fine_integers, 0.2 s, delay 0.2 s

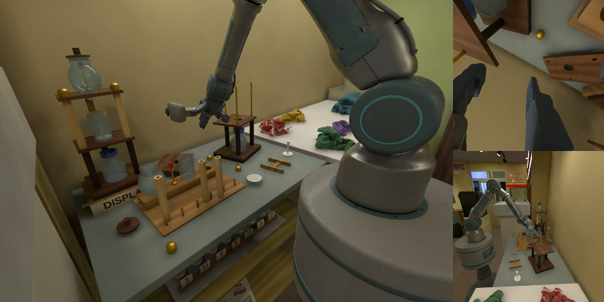R 633 244 196, 72 13 -68, -39 89 -24, 73. Base. Camera -227 411 453, 87 -27 -41, -32 -95 -6
63293,24360,19641,-5864,22458,-781,7262,0,0,0

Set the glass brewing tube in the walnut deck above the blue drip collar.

53788,31306,17561,-13338,24011,2028,7262,3,3,0
